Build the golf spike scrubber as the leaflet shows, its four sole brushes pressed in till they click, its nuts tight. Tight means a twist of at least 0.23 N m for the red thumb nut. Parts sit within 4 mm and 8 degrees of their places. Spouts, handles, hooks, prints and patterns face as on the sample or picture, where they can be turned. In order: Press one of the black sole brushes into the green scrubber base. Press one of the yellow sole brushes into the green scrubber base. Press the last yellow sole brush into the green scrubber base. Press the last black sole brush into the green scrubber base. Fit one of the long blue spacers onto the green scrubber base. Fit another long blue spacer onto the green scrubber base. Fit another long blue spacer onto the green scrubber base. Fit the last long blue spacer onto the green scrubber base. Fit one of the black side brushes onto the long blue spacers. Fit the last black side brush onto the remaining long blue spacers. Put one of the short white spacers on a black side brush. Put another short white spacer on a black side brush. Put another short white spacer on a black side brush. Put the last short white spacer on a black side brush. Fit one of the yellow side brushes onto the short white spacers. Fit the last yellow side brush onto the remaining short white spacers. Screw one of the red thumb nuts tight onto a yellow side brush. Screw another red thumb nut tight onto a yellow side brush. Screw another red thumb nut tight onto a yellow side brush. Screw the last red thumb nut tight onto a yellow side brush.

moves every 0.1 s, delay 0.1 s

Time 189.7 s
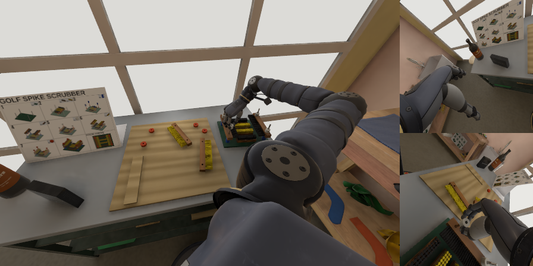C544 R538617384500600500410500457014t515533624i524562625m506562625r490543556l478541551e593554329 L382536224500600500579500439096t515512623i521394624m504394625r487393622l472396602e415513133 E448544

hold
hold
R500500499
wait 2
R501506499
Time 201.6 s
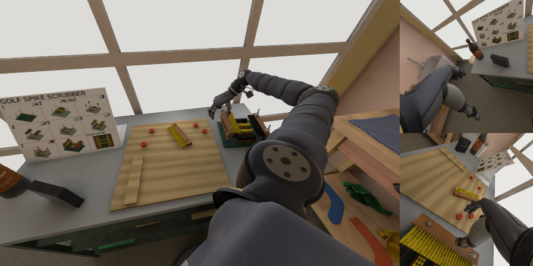C544 R522614401500600503402501479072t514503624i524590626m506591625r490540564l478540557e583555340 L382536224500600500579500439096t515512623i521394624m504394625r487393622l472396602e415513133 E448544

R451514494502490501500r500500502
R452517494502490501500
R452518495503491501500l501499501
R452518495503491502500
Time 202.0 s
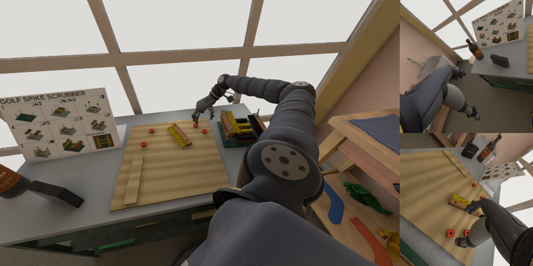C544 R500620398498600506407500464072t515503624i524590626m506591625r490540566l478540558e572555349 L382536224500600500579500439096t515512623i521394624m504394625r487393622l472396602e415513133 E448544

R452518495503490502500
R452518495502491501500
R452517495502491501500e461505514
R456517495502491502500e461506512
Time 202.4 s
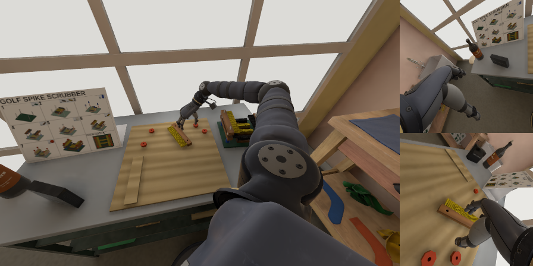C544 R479628396495599510413500451072t515503624i524590626m506591625r490540566l479539559e557558356 L382536224500600500579500439096t515512623i521394624m504394625r487393622l472396602e415513133 E448544

R470517497502494502500e471507508
R485518498501497501500
R496512499
hold
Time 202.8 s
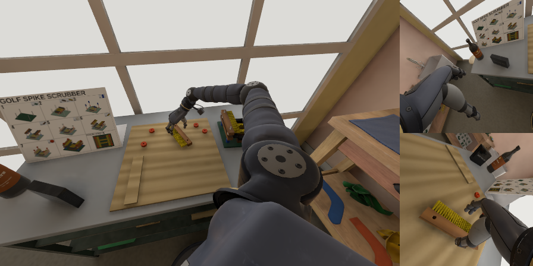C544 R465635395492599511418500443072t515503624i524590626m506591625r490540566l479539559e544561359 L382536224500600500579500439096t515512623i521394624m504394625r487393622l472396602e415513133 E448544

hold
hold
R499505501
R500511502
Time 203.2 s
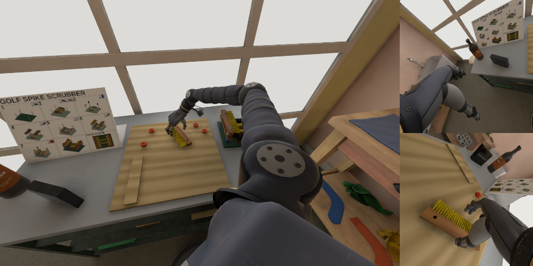C544 R465636395492599511418500443072t515503624i524590626m506591625r490540566l479539559e543561359 L382536224500600500579500439096t515512623i521394624m504394625r487393622l472396602e415513133 E448544

R500514502
R501514501
R500513500
R500511500
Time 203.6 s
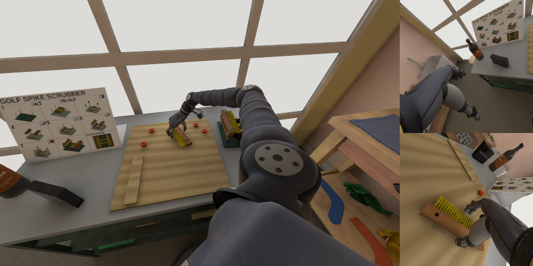C544 R465642395492599511418500443072t515503624i524590626m506591625r490540566l479539559e541564359 L382536224500600500579500439096t515512623i521394624m504394625r487393622l472396602e415513133 E448544

R500506500
hold
hold
hold
Rt500505500i500496500m500495500
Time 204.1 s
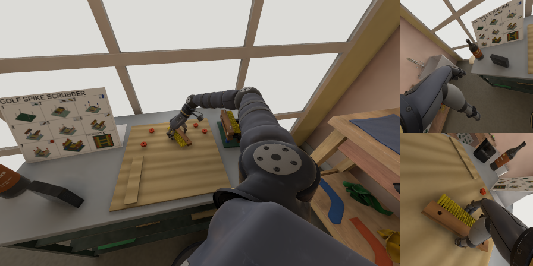C544 R465645395492599511418500443072t515503624i524590626m506591625r490540566l479539559e541565360 L382536224500600500579500439096t515512623i521394624m504394625r487393622l472396602e415513133 E448544

hold
Rt500505500i500496500m500495500
Rt500505500i500496500m500495500
Ri500496500m500495500
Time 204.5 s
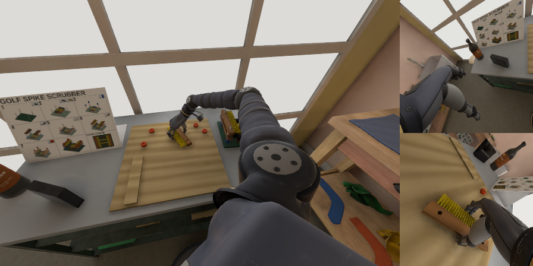C544 R465645395492599511418500443062t515508624i524586626m506585626r490540566l479539559e541565360 L382536224500600500579500439096t515512623i521394624m504394625r487393622l472396602e415513133 E448544

Rt500499500i500496500m500500499
Rt500503500i500499500m500498500
Rt500511500i500497500m500495499r500500498l500500499
Rt501518499i499494500m500492499r500500497l500500497
Rt501519498i499492499m500491498r500500497l501500497
R501494500i499491499m500490498r500500497
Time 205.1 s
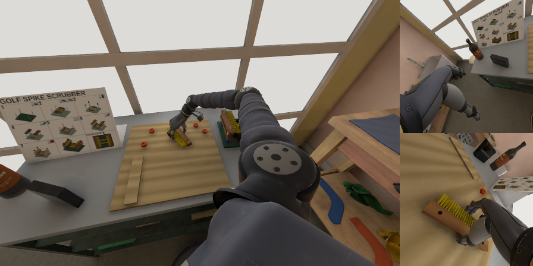C544 R465645395492599511418500443059t515510625i523584626m506584625r490540564l479539557e541565360 L382536224500600500579500439096t515512623i521394624m504394625r487393622l472396602e415513133 E448544

R502483500r500500497l501501498
R510473501500501500500t500518498r500500497l500500498
R524467502500503500500i500492500r500500497l500500498
R537467503500505500500r500500497l500500498
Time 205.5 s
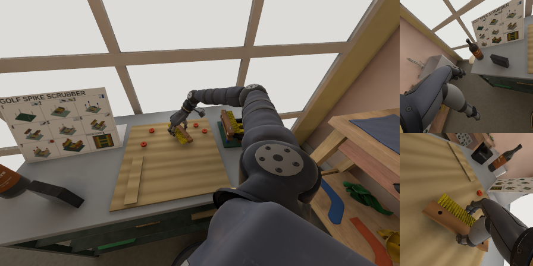C544 R468637396492599511417500444058t515510624i523584625m507584625r490540561l479539555e545563359 L382536224500600500579500439096t515512623i521394624m504394625r487393622l472396602e415513133 E448544

R544471503500506500500
R547474504500506500500r500501498l500501498
R547475504500505500500
R546476504500505500500
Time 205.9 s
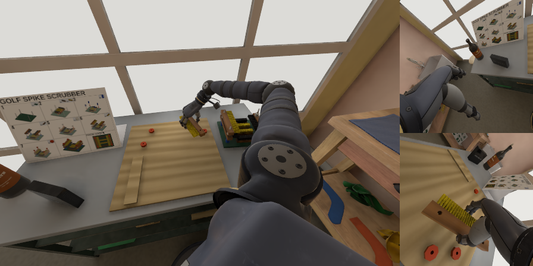C544 R487624397493599513413500451059t515510624i524584625m507584625r490541558l479540552e562557354 L382536224500600500579500439096t515512623i521394624m504394625r487393622l472396602e415513133 E448544

R546476503500506500500t501518498r499501499l500501499
R547476504499506499500
R547477504499506499500
R548481504500506500500r500501499
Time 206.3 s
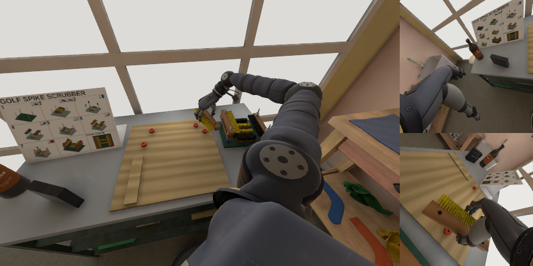C544 R508614399494599513409500459059t515510624i524584625m507584625r490541557l478541551e576555346 L382536224500600500579500439096t515512623i521394624m504394625r487393622l472396602e415513133 E448544

R550486504500506500500e523502480 Le500500499
R551491505500506500500
R551495505500507500500
R553498504500507499500
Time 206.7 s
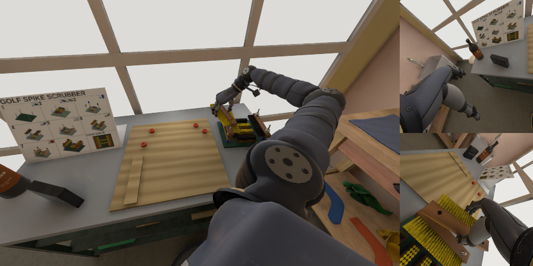C544 R530608401495599514405499468058t515510624i524584625m507584625r490542556l478541551e587555337 L382536224500600500579500439096t515512623i521394624m504394625r487393622l472396602e415513133 E448544

R553499504500506499500
R552498504500506500500
R551498505500507500500
R552499505500507499500
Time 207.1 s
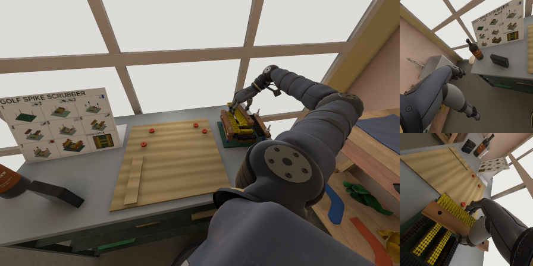C544 R553608403496599514403499478058t515510624i524584625m507584625r490542556l478541551e593555330 L382536224500600500579500439096t515512623i521394624m504394625r487393622l472396602e415513133 E448544

R552499504500506499500
R552499504500506500500
R551500505500506500500
R540506504500505499500
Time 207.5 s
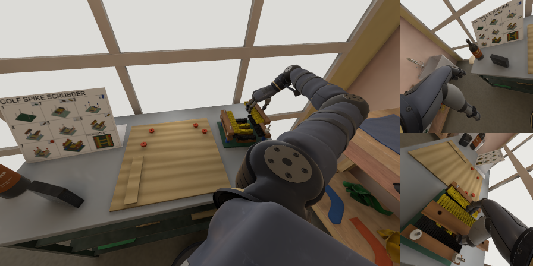C544 R576607405497599514401499487059t515510624i524584625m507584625r490542556l478541551e594555328 L382536224500600500579500439096t515512623i521394624m504394625r487393622l472396602e415513133 E448544

R522514502500503499500
R508515501
R501508500
hold
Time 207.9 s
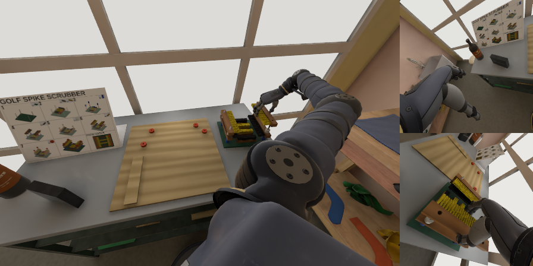C544 R585613406498599514400500491058t515510624i524584625m507584625r490542556l478541551e592556330 L382536224500600500579500439096t515512623i521394624m504394625r487393622l472396602e415513133 E448544

hold
hold
R501502501500501500500
R501505502
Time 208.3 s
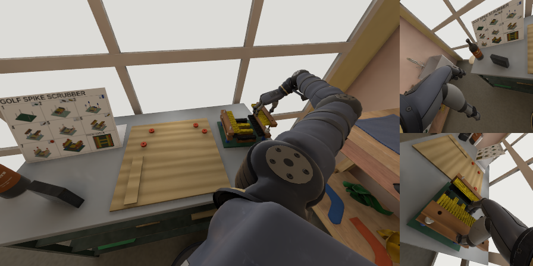C544 R585613406499599514400500491058t515510624i524584625m507584625r490542556l478541551e592556330 L382536224500600500579500439096t515512623i521394624m504394625r487393622l472396602e415513133 E448544

R500507501
R500508500
R500509499
R500508500
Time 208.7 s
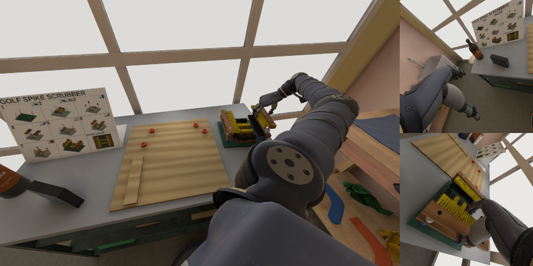C544 R585616406499599514400500492059t515510624i524584626m507584625r490542556l478541551e592557331 L382536224500600500579500439096t515512623i521394624m504394625r487393622l472396602e415513133 E448544

R500505500
hold
hold
hold
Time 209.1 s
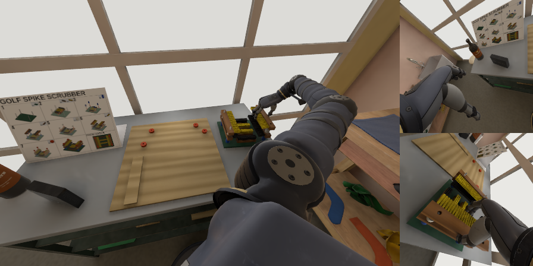C544 R585618406499599514400500492059t515510624i524584626m507584625r490542556l478541551e592558331 L382536224500600500579500439096t515512623i521394624m504394625r487393622l472396602e415513133 E448544

R500506499
R500513500
R500514500
R500512500
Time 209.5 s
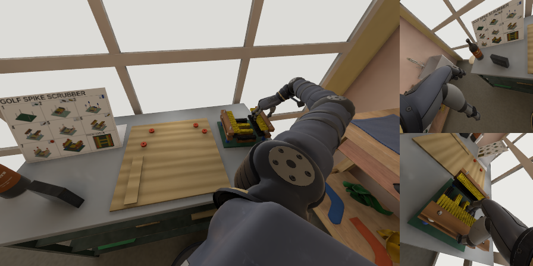C544 R585622406499599514400500492058t515510624i524584626m507584625r490542556l478541551e591558332 L382536224500600500579500439096t515512623i521394624m504394625r487393622l472396602e415513133 E448544

hold
R500501500t502518498m499491499r500501500
R500501500
hold
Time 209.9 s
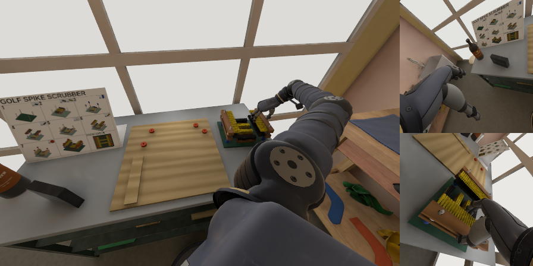C544 R585624407499599514400500492058t515510624i524584626m506584625r490543556l478541551e591559333 L382536224500600500579500439096t515512623i521394624m504394625r487393622l472396602e415513133 E448544

hold
Rt501513499i499494500m500493499
R500500500t500504500i500498500m500497500
Rt500499500i500501500m500501500
R500498500t500498500i500502500m500502500
R500491500t500497500i500503500m500503500
R500484500t500496500i500504500m500504500
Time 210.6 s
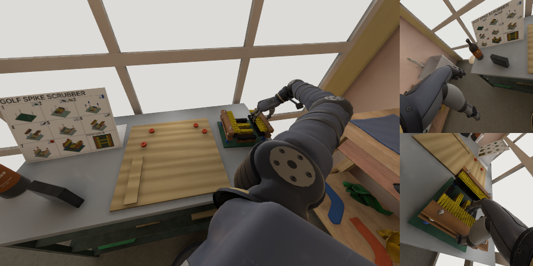C544 R585623406499599514400500492063t516508624i524586626m506586625r490543556l478541551e591559332 L382536224500600500579500439096t515512623i521394624m504394625r487393622l472396602e415513133 E448544

R500482499t500495500i500504500m500504500r500498503l500500503
R500484499t500497500r500497504l500499503
R500491500r500498506l501498506
hold
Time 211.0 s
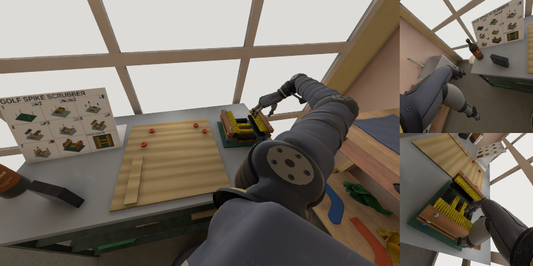C544 R585616406499599514400500492071t515503624i524590626m506590625r490540560l478541554e592557331 L382536224500600500579500439096t515512623i521394624m504394625r487393622l472396602e415513133 E448544

Rl500500503
R500500500r500500502l500500502
R499498500t500504500i500497500m500496500r500500503l500500502
R493491498t500512500i500489500m500488500
